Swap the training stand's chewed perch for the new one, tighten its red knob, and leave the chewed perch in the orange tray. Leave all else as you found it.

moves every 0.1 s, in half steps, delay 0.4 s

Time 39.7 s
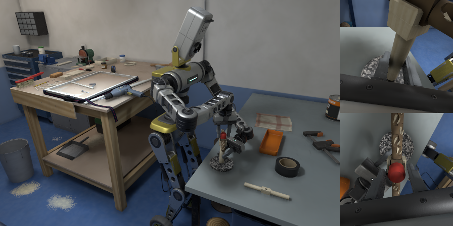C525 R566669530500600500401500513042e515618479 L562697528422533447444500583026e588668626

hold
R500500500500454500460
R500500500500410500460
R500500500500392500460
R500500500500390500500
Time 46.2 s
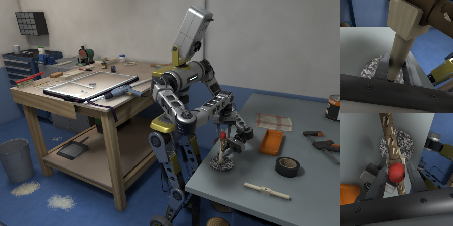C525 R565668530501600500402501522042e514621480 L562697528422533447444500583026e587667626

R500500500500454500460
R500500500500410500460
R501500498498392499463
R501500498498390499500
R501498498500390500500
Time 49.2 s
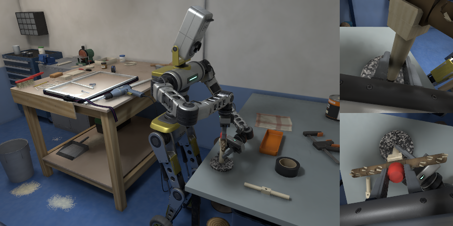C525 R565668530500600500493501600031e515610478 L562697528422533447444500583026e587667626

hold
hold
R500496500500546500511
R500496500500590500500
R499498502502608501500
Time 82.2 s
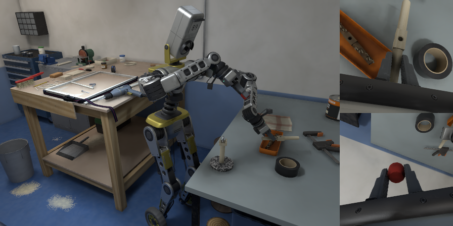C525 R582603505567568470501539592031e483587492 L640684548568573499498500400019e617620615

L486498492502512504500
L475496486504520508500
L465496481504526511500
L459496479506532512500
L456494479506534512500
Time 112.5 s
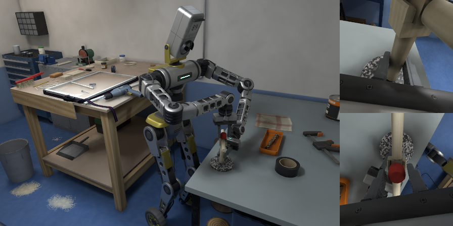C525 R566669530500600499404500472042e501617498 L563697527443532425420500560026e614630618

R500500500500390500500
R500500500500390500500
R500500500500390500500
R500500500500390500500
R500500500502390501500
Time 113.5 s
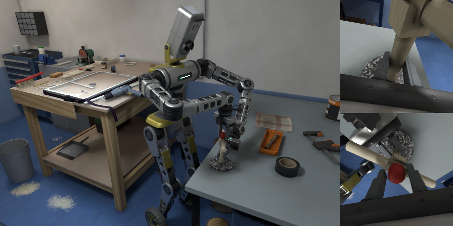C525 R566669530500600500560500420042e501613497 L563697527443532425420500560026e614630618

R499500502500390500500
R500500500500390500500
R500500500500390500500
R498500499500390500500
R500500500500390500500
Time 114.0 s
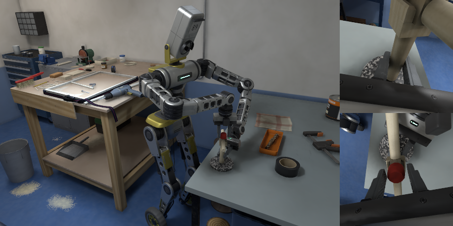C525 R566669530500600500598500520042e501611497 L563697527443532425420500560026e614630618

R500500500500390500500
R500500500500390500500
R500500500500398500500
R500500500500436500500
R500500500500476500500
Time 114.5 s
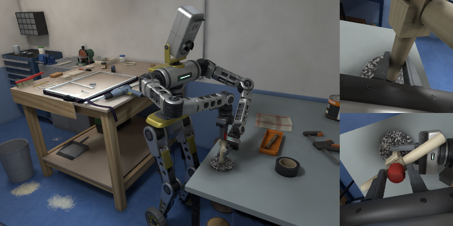C525 R566669530500600500535500594042e502610497 L563697527443532425420500560026e614630618

hold
hold
R500500500500546500460
R500500500500590500460
R500500500500608500469
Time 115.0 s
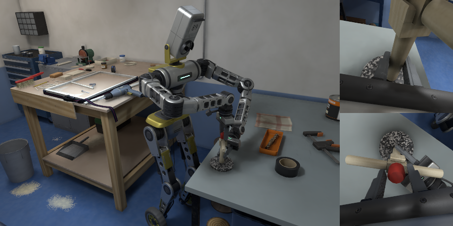C525 R566669530500600500476500597042e502609497 L563697527443532425420500560026e614630618

R500500500500610500500
R500500500500612500500e500500500
R500500500500610500500
R500500500500610500500
R500500500500610500500
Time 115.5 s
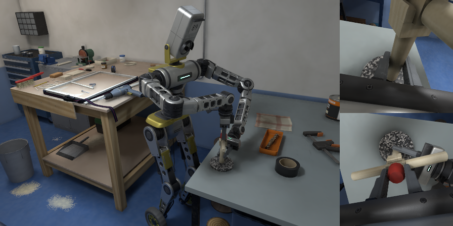C525 R566669530500600500537500593031e501610497 L563697527443532425420500560026e614630618

R500500500500610500500
R500500500500610500500
R500500500500610500500
R500500500500610500500
R500500500500612500500
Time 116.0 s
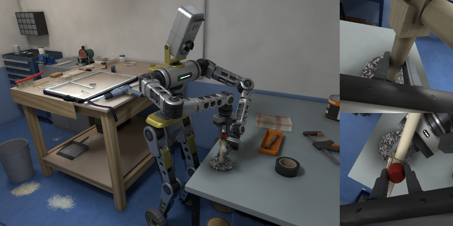C525 R566669530500600500596500527031e501611497 L563697527443532425420499560026e614630618

R500500500500612500500
R500500500500610500500
R500500500500610500500
R500500500500610500500
R500500500500610500500e500502500
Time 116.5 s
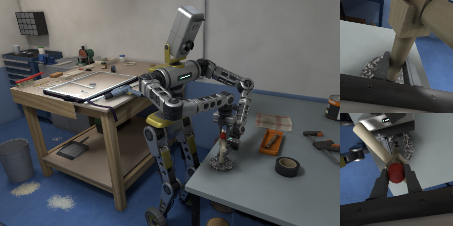C525 R566669530500600500573500432031e501613497 L563697527443532425420499560026e614630618

R500500500500610500500
R500500500500610500500
R500500500500610500500
R500500500500610500500
R500500500500610500500
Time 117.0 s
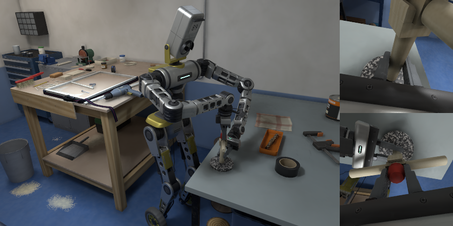C525 R566669530500600500481500402031e501615497 L563697527443532425420499561026e614630618

R500500500500612500500
R500500500500612500500
R500500500500610500500
R500500500500610500500
R500500500500602500500
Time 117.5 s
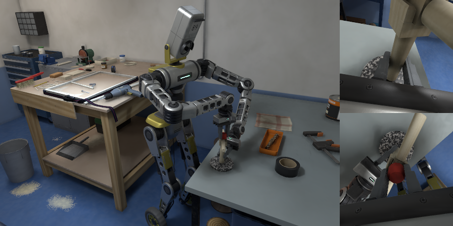C525 R566669530500600500403500475031e501618498 L563697527443532425420500561026e614630618

R500500500500564500500
R500500500500524500500
hold
hold
R500500500500458500511
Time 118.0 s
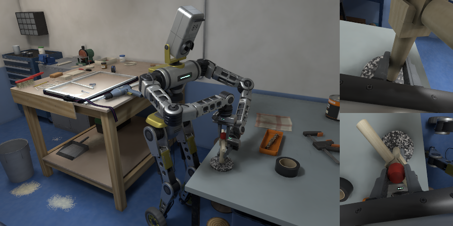C525 R566669530500600500420500560031e501620499 L563697527443532425420500561026e614630618

R500500500500414500500
R500500500500396500500
R500500500498396499500
R500498500498396499500
R500500500500396500500
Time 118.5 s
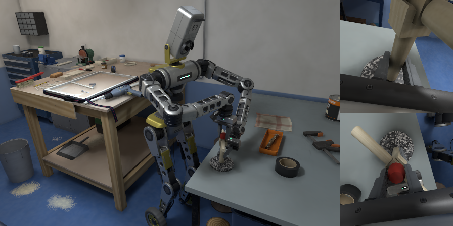C525 R566669530500600500419500559042e501620499 L563697527443532425420500560026e614630618

R500500500500396500500
R500500500500396500500
R500500500500394500500
R498500499500394500500
R498500499500396500500
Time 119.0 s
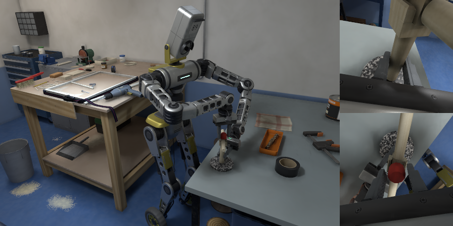C525 R566669530500600500405500468042e501617498 L563697527443532425420500560026e614630618

R500500500500396500500
R500500500500396500500
R499500502500396500500
R499500502500396500500
R500498500500396500500
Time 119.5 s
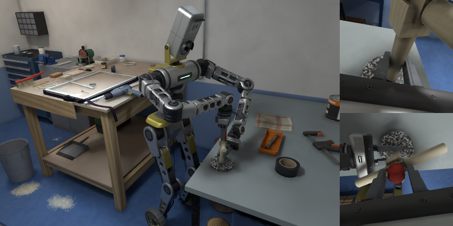C525 R566669530500600500482500402042e501615497 L563697527443532425420500560026e614630618

R500498500500396500500
R500500500500394500500
R500500500500394500500
R500500500500396500500
R500500500500396500500
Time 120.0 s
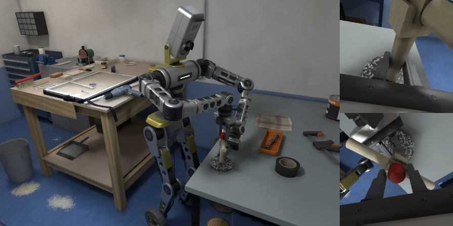C525 R565669530500600500564500423042e501613497 L563697527443532425420500560026e614630618

R500500500500396500500
R500500500500396500500
R500500500500396500500
R500500500500396500500
R500500500500402500500
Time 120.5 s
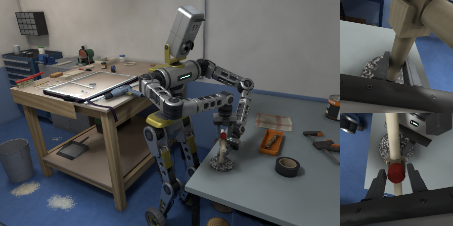C525 R565669530500600500600500509042e501612497 L563697527443532425420500560026e614630618

R500500500500438500500
R500500500500476500500
hold
hold
R500500500500544500460
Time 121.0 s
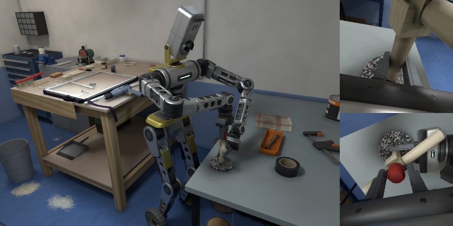C525 R566669530500600500551500586042e501610497 L563697527443532425420500560026e614630618

R500500500500586500460
R499500502500600500469
R499500502500600500500e500498500
R500500500502602501500
R500500500502604501500
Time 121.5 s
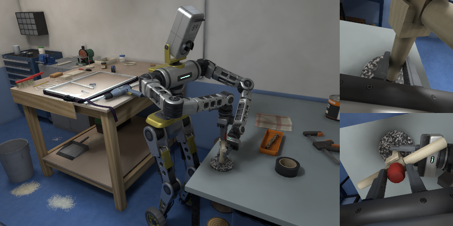C525 R566669530500600500560500580031e501611497 L563697527443532425420500560026e614630618

R499500502500602500500
R499500502500602500500
R500500500500602500500
R500500500500602500500
R500500500500602500500
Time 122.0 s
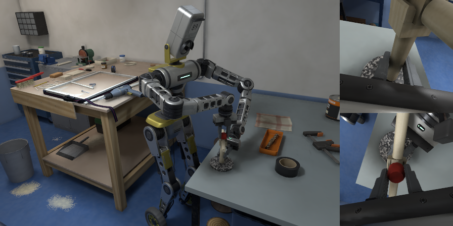C525 R566669530500600500600500499031e501611497 L563697527443532425420500561026e614630618

R502500501500602500500
R502500501500602500500
R500500500500602500500
R500500500500602500500
R500500500500602500500
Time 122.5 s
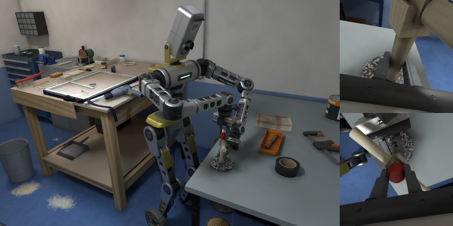C525 R565669530500600500558500419031e501613497 L563697527443532425420500560026e614630618

R500500500500602500500
R500500500500602500500
R500500500500604500500e500502500
R500500500500598500500
R500500500500564500500
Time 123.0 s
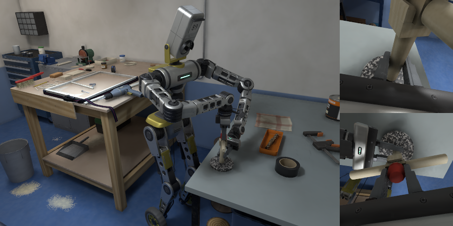C525 R565669530500600500478500403031e501615498 L563697527443532425420499560026e614630618

R500500500500526500500
hold
hold
R499500502500502500524 L500500500500498500540
hold
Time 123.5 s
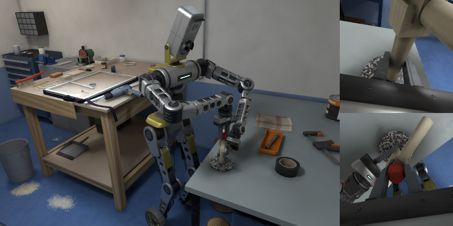C525 R566669530500600500414500449031e501616498 L563697527442532425421500561026e614630618

R500500500
L502502501
hold
hold
hold
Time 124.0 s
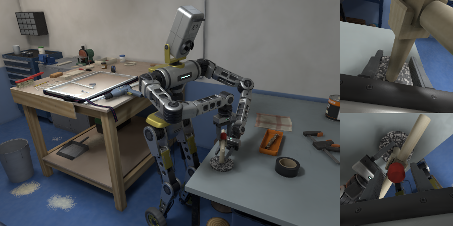C525 R565669530500600500413500452055e501616498 L563697527442532425421500561066e614630618

R500498500 L502500501
R500494500 L504498505
R500482500 L511492516
R500470500 L521488529
R499454502500500497500 L533482543
R496442502498500493500 L540478550
R490436503495500486500 L542476554
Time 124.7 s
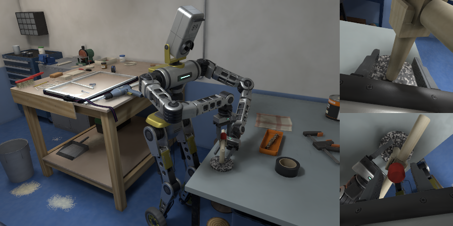C525 R565669530500600500412500452055e501616498 L564697528443532425420500560066e615629619

R486434505493500480500 L540476556
R484434505491500473500 L542478554
R482438507491500473500 L538478549
R485452504491500478500 L528484536
R490470503495500486500 L517490523
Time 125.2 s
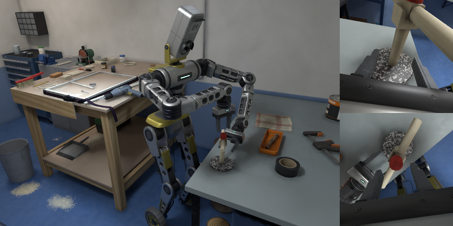C525 R564654530508600497413506452055e497609495 L573691540443532424420500560066e620621631

R496486502498500493500 L509494512
hold
R500500500
hold
hold
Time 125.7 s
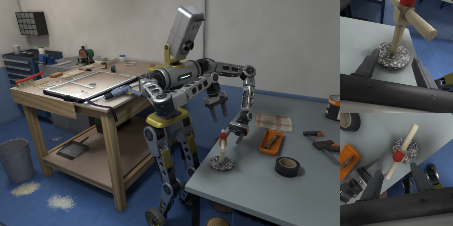C525 R560642532527596490415519451055e491605492 L581687551443532425420500560066e622614639

hold
hold
hold
hold
hold
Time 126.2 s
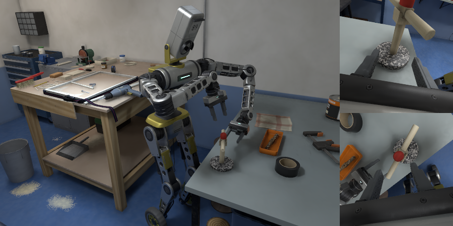C525 R560642532527596490415519451055e491605492 L581687551443532425420500560066e622614639

hold
hold
hold
hold
hold
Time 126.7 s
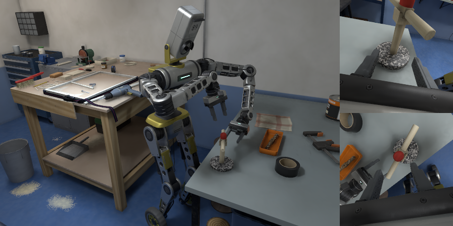C525 R560642532527596490415519451055e491605492 L581687551443532425420500560066e622614639

done
